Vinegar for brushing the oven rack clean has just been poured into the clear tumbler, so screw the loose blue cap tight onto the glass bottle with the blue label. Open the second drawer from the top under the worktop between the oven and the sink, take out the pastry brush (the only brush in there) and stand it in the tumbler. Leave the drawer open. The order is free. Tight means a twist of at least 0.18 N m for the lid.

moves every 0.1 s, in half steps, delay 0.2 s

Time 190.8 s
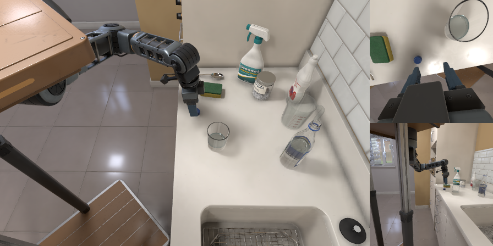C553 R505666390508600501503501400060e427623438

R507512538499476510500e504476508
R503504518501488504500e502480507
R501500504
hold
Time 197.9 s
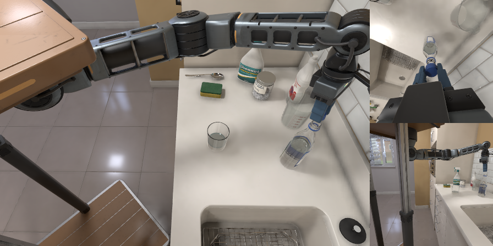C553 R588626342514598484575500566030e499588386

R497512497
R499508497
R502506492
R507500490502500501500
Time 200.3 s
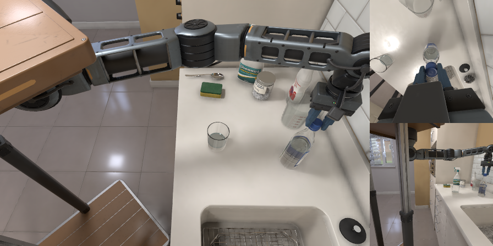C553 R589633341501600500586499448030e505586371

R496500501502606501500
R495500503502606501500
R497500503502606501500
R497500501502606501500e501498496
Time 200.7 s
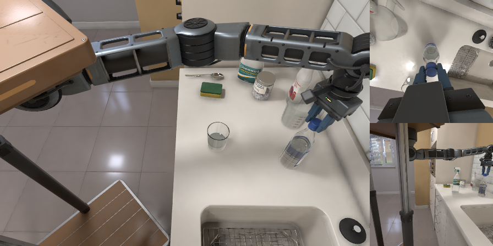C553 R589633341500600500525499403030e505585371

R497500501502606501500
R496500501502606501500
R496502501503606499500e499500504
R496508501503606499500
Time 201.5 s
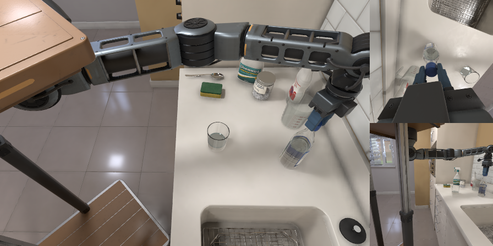C553 R589633341500600499404500473030e505585371

R495538503502602501500e497520510
R496538501502584501500e500516506
R496538501502566501500
R497538501502556501500
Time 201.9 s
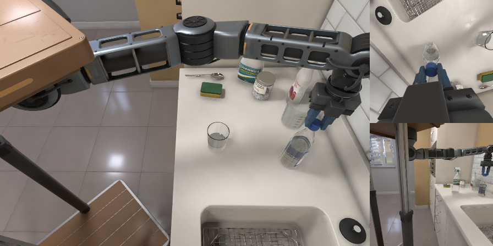C553 R588633341500600500410501543030e504584372

R496538501502554501500
R496538501502554501500
R497538503502552501500
R499538504502534501500
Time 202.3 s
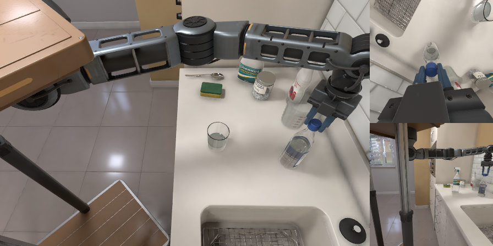C553 R588633340500600500433501575030e504584372

hold
hold
hold
R497538501
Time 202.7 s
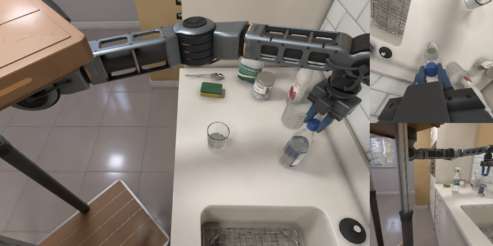C553 R588633341500600500445500584030e505585371

R496538501
R496538501500508500500
R498538499502516501500
R498538499501520503500
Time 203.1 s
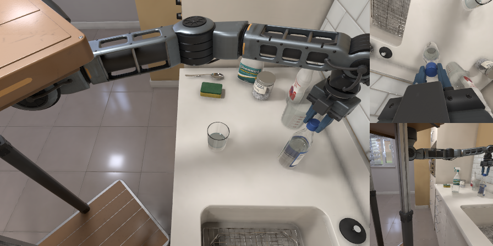C553 R588634341501600500447501585030e504585373

R498538499501520503500
R497538501500514500500
hold
hold
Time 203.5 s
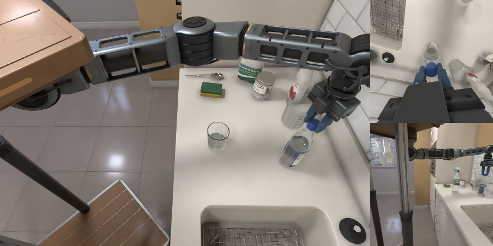C553 R588634341501600500458501591030e504585372

R496538499501506503500
R496538501501510503500
R496538501502514501500
R496538501501514503500
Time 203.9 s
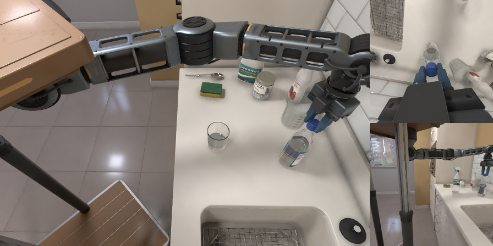C553 R588634341501600500461500592030e504585372

R496538501501510503500
hold
hold
R496518501501502503518e497502503
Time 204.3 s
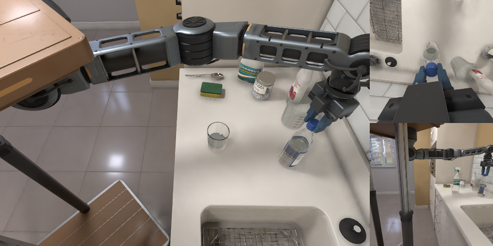C553 R588634341501600500467500594030e504585373

R496500501
R496496501
R496496501500500500500
hold
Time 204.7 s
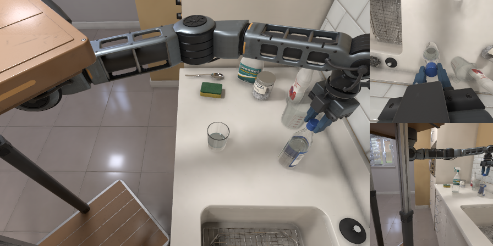C553 R588634341500600500467500595038e504584373

hold
hold
R498494499
R498486499
R498472499
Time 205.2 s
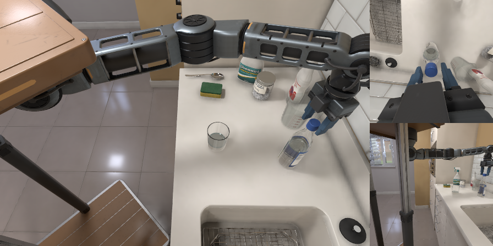C553 R588633341500600500467500594048e504584373

R496448501497496497500
R492430504492492491500
R487436513481480479500
R483452520470466469500e451506625
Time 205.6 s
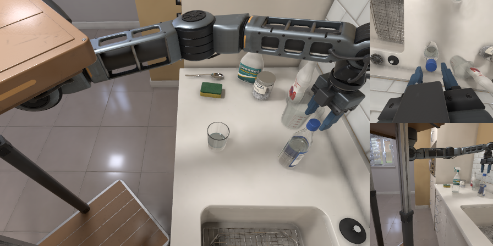C553 R587624341503600498465503593048e503580375

R482474524463460465500
R482488517460458466500
R484502516458458468500
R486508517457458469500
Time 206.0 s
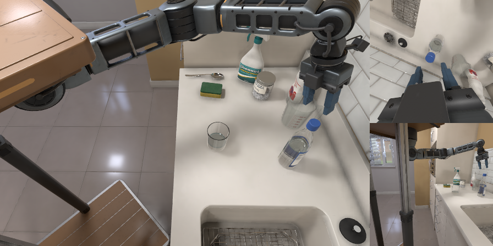C553 R584618345530593480446534577048e491585401

R484516516457456471500
R482520515458454474500e434586561
R479524520459452478500
R474526527457452482500
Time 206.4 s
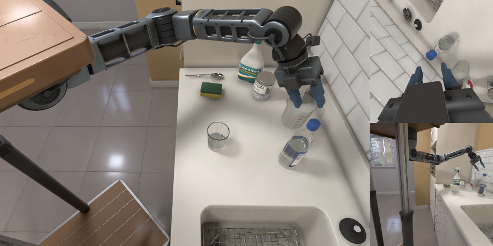C553 R581621349558575468437566541048e477602417

R466526533458450487500
R457526541459448491500
R449526547460448493500
R443526553461448498500
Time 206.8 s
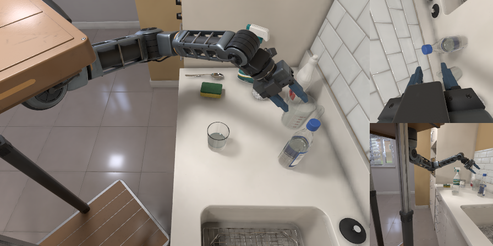C553 R574627356577559473438578495048e462624422

R438526556461446504500
R432528560460446508500
R425530562459448510500
R418530564458450512500
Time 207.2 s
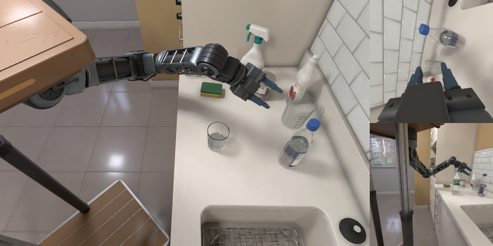C553 R563632367584553487447572456048e451640421

R414530565458452514500e424566474
R407534567456454513500e420564468
R403538567454456513500e417566459
R401540567453458514500
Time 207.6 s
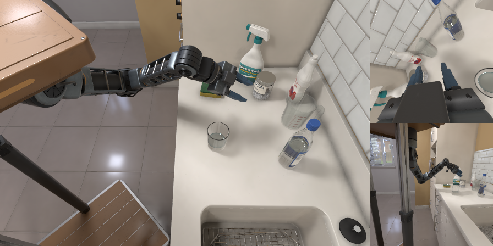C553 R543640382582557501469545416048e431660413

R398542564456460513500
R397546559456462511500
R396550555458464507500
R397554551460464506500
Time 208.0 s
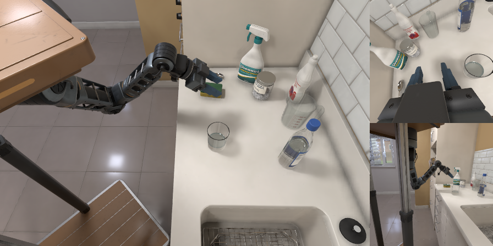C553 R521648396577563504495513401048e413675398

R402556542465468505500e461556368
R411554534469472505500
R422550525474474502500
R433546518479476501500
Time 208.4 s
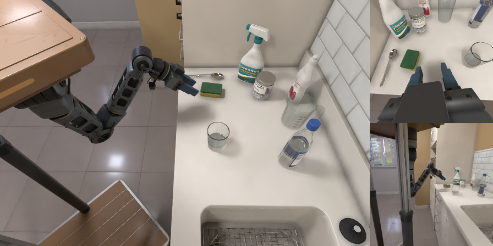C553 R500660405575566506520486403048e406687370

R439546514480480502500e571504370
R436554511478478503500e555494394
R422570508473472504500e553486393
R415584504469466505500
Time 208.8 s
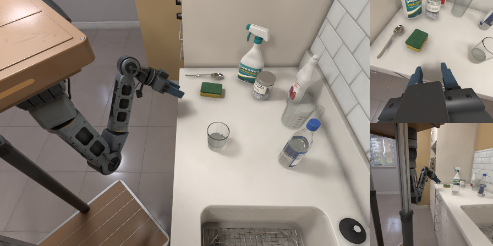C553 R486670409574566509537470412048e420689340

R417598496467464504500
R432608489465464505500e548470421
R452614480462466507500e544472436
R473620474462468509500e537472449
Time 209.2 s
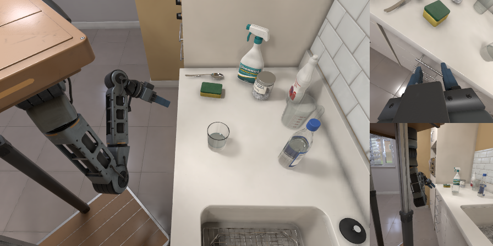C553 R470690409571570512558452434048e432684319

R491624470462468509500e534474459
R503622470462470509500e531476468
R512618468462470507500e530482480
R517610468465474505500e526486490
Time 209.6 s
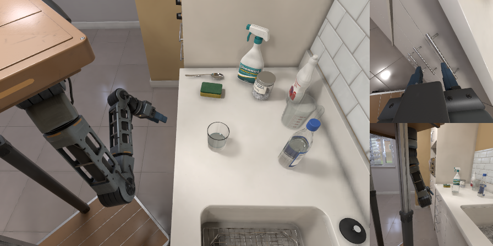C553 R467716404565576507573440466048e440678310

R518594470469478505500e522490497
R516570478475482505500e518492502
R509546484484488503500
R505524491491494503500
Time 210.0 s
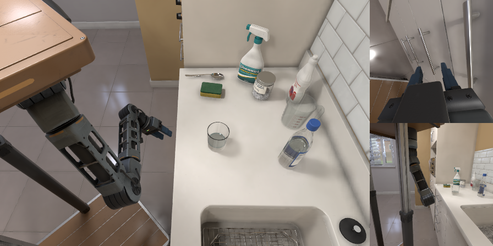C553 R471737398562578500578438493048e445676310

R501508496
hold
hold
hold
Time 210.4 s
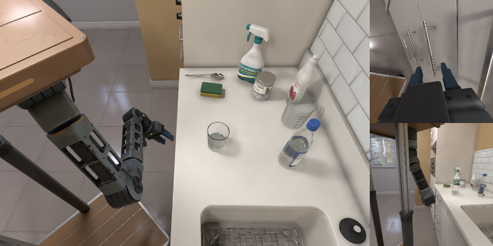C553 R472740397561579498579439498048e446676310

hold
R497498501
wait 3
R506504500500500500484
R515514499
R528532497
